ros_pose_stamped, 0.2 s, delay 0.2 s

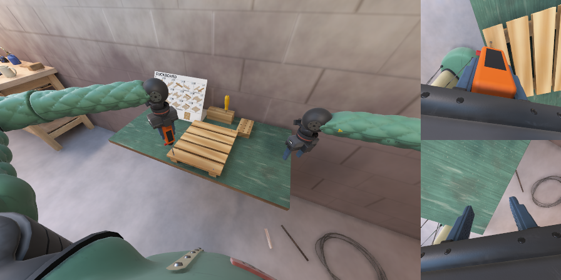R 605 -285 127, 0 0 -100, 39 -92 0, 61. L 565 292 205, 0 1 -100, 75 -67 0, 42. Base. Head 11 45. Camera 138 14 646, 69 13 -71, 18 -98 0
right_pose: {position: {x: 0.6047, y: -0.2850, z: 0.1274}, orientation: {x: -0.980, y: -0.199, z: -0.001, w: 0.002}}
right_gripper: {position: 0.0614}
left_pose: {position: {x: 0.5649, y: 0.2923, z: 0.2045}, orientation: {x: -0.913, y: -0.409, z: -0.002, w: 0.003}}
left_gripper: {position: 0.0418}
base: {forward: 0.0000, left: 0.0000, turn_left: 0.000}
head: {pan: 0.184, tilt: 0.790}

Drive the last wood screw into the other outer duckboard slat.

right_pose: {position: {x: 0.6048, y: -0.2850, z: 0.1273}, orientation: {x: -0.980, y: -0.199, z: -0.001, w: 0.002}}
left_pose: {position: {x: 0.5640, y: 0.2915, z: 0.1919}, orientation: {x: -0.916, y: -0.401, z: -0.001, w: -0.002}}
left_gripper: {position: 0.0318}
head: {pan: 0.183, tilt: 0.790}
